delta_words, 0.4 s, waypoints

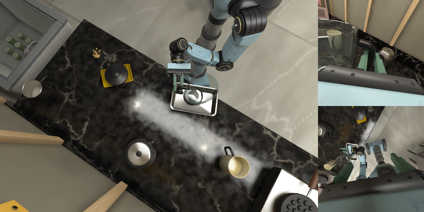R -7 497 585, 0 100 0, -21 0 98, 110. L 83 910 280, -2 17 -99, -100 -4 1, 18. Camera 1199, -1 98 21, 100 1 0

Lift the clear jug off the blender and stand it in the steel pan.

R right 0 L right 10 down 56 away 11 tipright 1 close 18
